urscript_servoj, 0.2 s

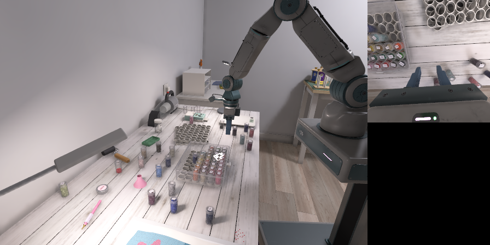R joints 2 38 -23 119 31 29 -35, 464 -154 855, 0 1 -100, -23 -97 -1, 40. Torso joints 542. Base. Camera 629 804 1276, 4 -93 -37, -100 -5 0
servoj([0.0413, 0.6612, -0.3973, 2.0855, 0.5362, 0.5030, -0.6134])
rq_move(162)
set_torso([0.542])
set_base([0.000, 0.000, 0.0000])

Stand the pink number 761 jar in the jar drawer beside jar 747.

servoj([0.1730, 0.6303, -0.3798, 2.1503, 0.5254, 0.4623, -0.7361])
set_base([0.000, 0.000, 0.0001])
